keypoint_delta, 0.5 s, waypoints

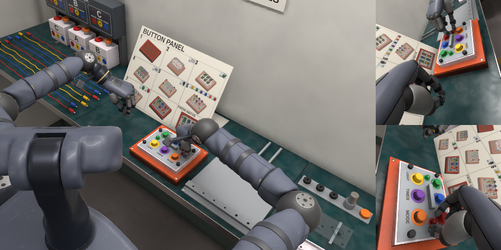R 38 812 792, 0 100 8, -36 -7 93, 8, tips 15 31 124, 15 64 125, 6 44 72, -10 40 64, -22 39 58. L -165 792 946, 17 98 -5, -96 17 23, 0, tips 13 -41 123, 18 -52 126, 6 -43 68, -10 -41 61, -21 -40 55. Camera 1724, 4 66 75, 100 -6 0

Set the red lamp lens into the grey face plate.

R507479491502500496499499504t500497501i500501500m500500502r500500502l501500501 L531494477t502497499i500503499m500500500r500500501l500500500
